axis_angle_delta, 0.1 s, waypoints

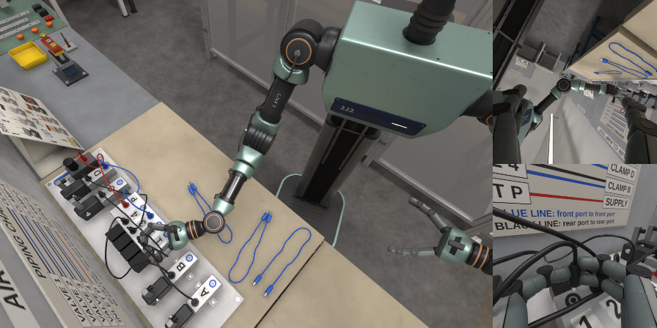R 626 -503 928, 64 -76 -9, -76 -65 8, 6, tips 0 -13 127, 12 11 130, -12 11 130. L 301 188 1059, -23 -91 -35, 93 -10 -36, 126, tips 0 75 145, 12 -74 147, -12 -74 147. Base. Camera 693 -143 1780, -48 -18 -86, -39 92 2

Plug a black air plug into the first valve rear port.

right position: 0.0 0.1 -0.3; rotation: -0.90 -0.40 -0.19 2.0; gripper: 0.0; thumb: 0.0 1.5 -1.0; index: 0.0 -1.4 -0.9; middle: 0.0 -1.5 -0.9
left position: -0.1 0.0 0.0
base: 0.0 0.0 0.0
